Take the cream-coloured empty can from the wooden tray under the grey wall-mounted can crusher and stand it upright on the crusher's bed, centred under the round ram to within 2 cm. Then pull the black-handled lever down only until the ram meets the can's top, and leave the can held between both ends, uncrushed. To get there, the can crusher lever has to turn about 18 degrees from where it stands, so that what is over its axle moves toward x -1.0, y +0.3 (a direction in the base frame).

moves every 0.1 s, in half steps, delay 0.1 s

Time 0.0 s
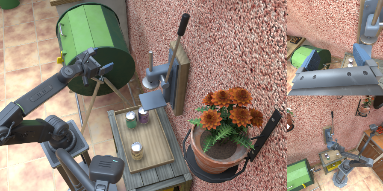C554 R456743475566530569569512429094

hold
R503504501499504503500
R506512500496508508500
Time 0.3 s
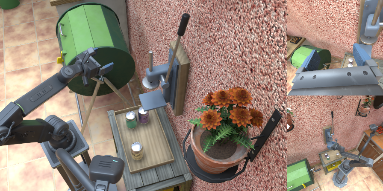C554 R456743475567530568568512428094

R513520500491516511500
R517528501488522515500
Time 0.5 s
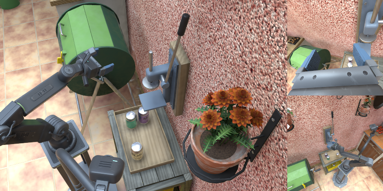C554 R458745475569535564564513424094

R519536500484528516500
R519544500484530516500
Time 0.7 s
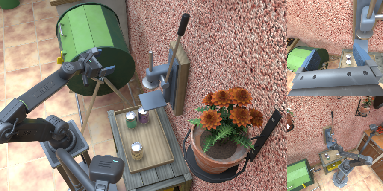C554 R460749475572542554555512417094

R520548497484530516500
R520552497486532513500
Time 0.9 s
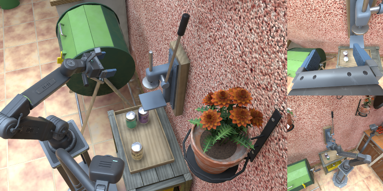C554 R462754475575549544545510411094

R518556496485532511500
R517558494484532510500
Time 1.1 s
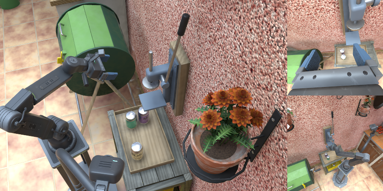C554 R464759475578555532534507406094

R519562494486534509500
R519566494485534507500
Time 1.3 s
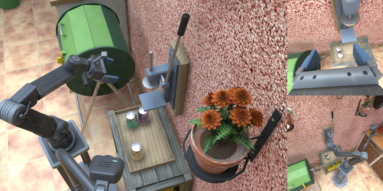C554 R466766474579559519521503402094

R516568492485534505500
R515570489486534503500
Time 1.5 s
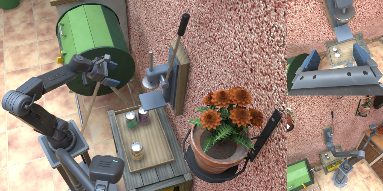C554 R468775473579561502506496400094

R514574487485534501500
R514580485487536500500
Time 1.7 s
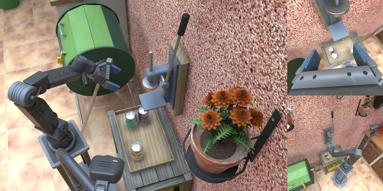C554 R469781472579561492496492400094

R513586483487536498500
R512590479488534496500
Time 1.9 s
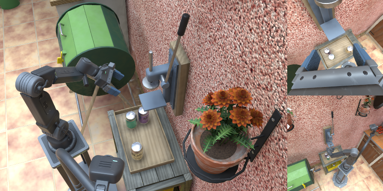C554 R471790470577560479483488402094

R511594475487534494500
R511598471489532491500
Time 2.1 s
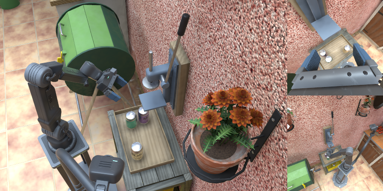C554 R472800467575557467471484406094

R511600469492530488500
R509602465493528485500
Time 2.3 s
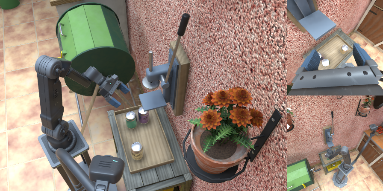C554 R473811464573552456460482410094

R509600463492526484500
R508600461494524483500
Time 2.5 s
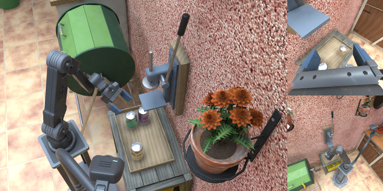C554 R474821460572546448450482415094

R508598461496522482500
R509598459497520480500
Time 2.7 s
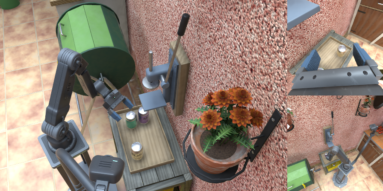C554 R475832456570540441442484420094

R512598456497516480500
R512596456497514480500
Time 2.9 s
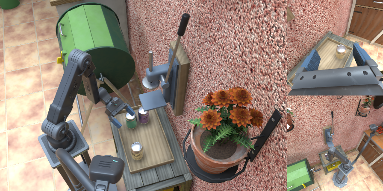C554 R476842451569534436436488424094

R514592455498512482500
R519588456498510482500
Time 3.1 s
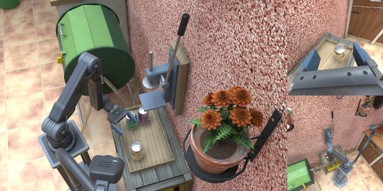C554 R478852446568528433432492427094

R519574462499508485500
R516554471499506490500
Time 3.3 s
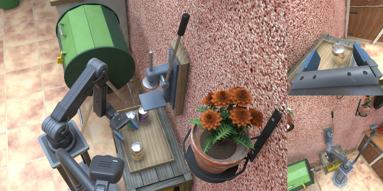C554 R480861442568524430429496430094

R509530484
R504512494
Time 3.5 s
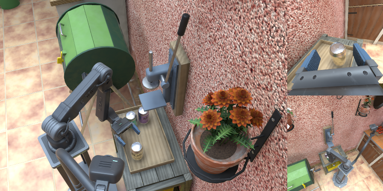C554 R481864440567522429428497431094

hold
hold
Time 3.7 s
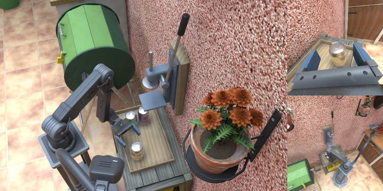C554 R481865440567522429428497430094

R499502498
R506514492499500498500
R515528482499502496500
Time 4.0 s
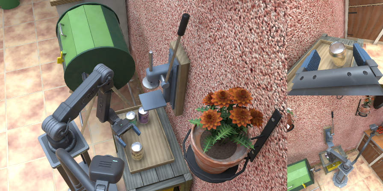C554 R481865440567522430428497430094

R523542473500502494500
R525548468500502494500
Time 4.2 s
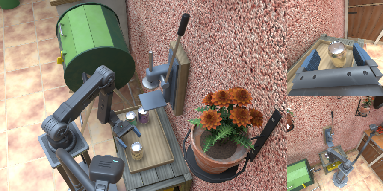C554 R483869437567521429428498431094

R523544469499502496500
R521534474
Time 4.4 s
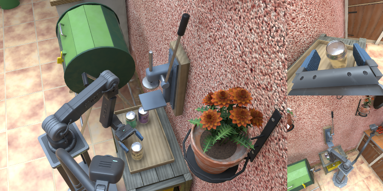C554 R486874434567519428427500432094

R518526479499500498500
R513520483499500498500
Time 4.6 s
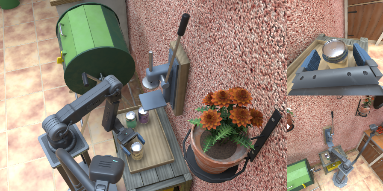C554 R488877431567518428427500432094

R508510491
hold
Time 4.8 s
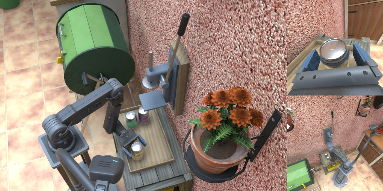C554 R490879430567517428427500432094

R500500500
R500500500500500500471
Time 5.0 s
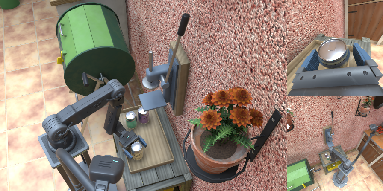C554 R490879430567517428427500432094

hold
hold
hold
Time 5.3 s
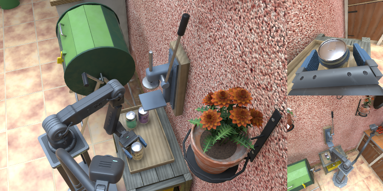C554 R490879430567517428427500432087

hold
hold
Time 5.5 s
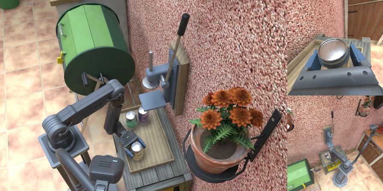C554 R490879430567517428427500432069

hold
hold
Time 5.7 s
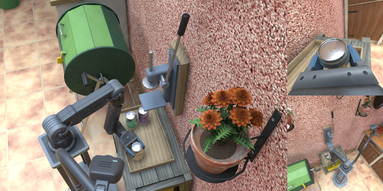C554 R490879430567517428427500432065

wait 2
R500480500
R498456501500502500500
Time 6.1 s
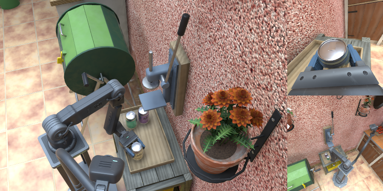C554 R490878430567517428427500432065

R497430505500504500500
R494414508
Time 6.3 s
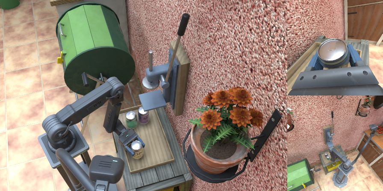C554 R489871430566518427426500433065

R491404511500504500500
R489400512
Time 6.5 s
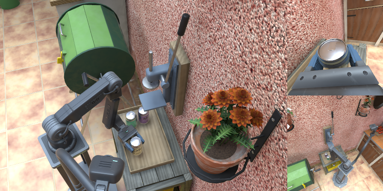C554 R489861431565518426425500434065

R489398516499504498500
R487398517
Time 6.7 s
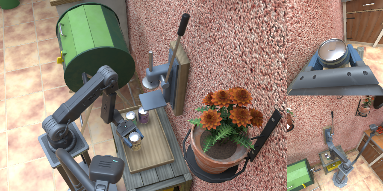C554 R487850433564518426424500435065

R487400519
R489400518498502501500
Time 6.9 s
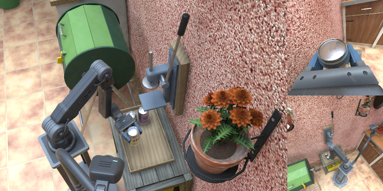C554 R486839435564518425424500435065

R489398518
R490398520
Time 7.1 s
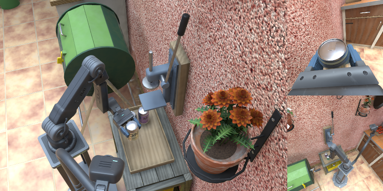C554 R484826437563518425424500436065

R491400522499498498500
R493400523
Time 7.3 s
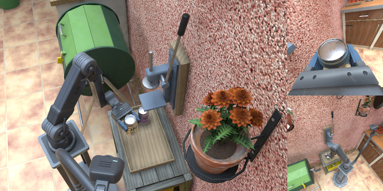C554 R484818439564518425424500435065

R500400525500496500500
R505402528498494501500
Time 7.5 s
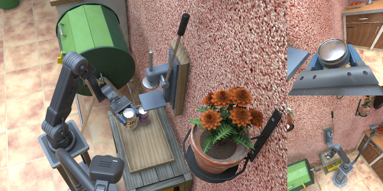C554 R483807442565518426425500434065

R513408532497492499500
R520418533499492498500
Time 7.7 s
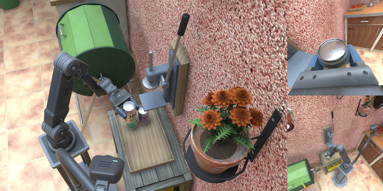C554 R484797445567517428427499432065

R525440531500492500500
R523464524500492500500
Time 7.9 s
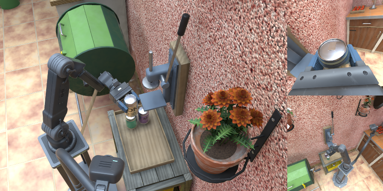C554 R487790448569518430429500430065

R515484514
hold
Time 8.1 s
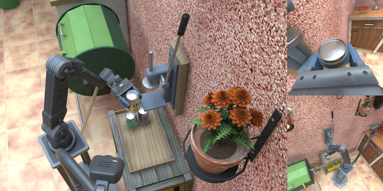C554 R489788450570518431430500429065

hold
hold
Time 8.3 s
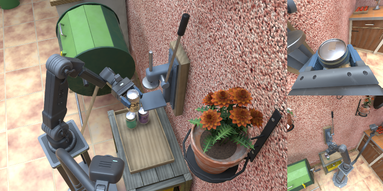C554 R489788450570518431430500429065

R516500511499496498500
R535500522500492500500
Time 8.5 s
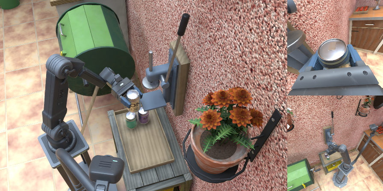C554 R491788452572517432431500427065

R549500532500490500500
R555500536500488500500
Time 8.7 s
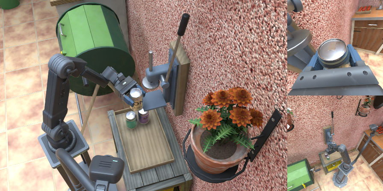C554 R495788454573517434433500425065

R557500538500488500500
R555500538500488500500
